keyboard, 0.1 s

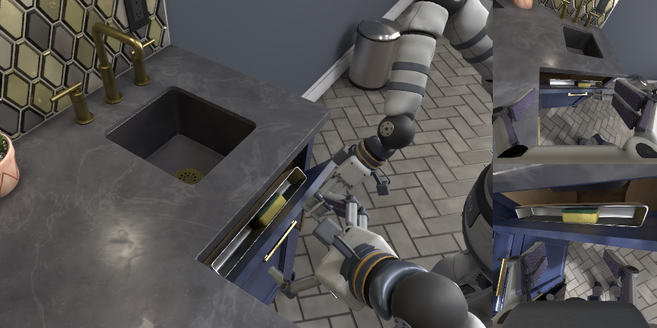R 168 741 615, -55 84 -4, 41 31 86, 97. L 88 522 361, -40 55 73, 67 -37 64, 120. Camera 1593, 1 72 70, 100 -1 0

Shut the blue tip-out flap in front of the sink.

R> d6 f15 x40
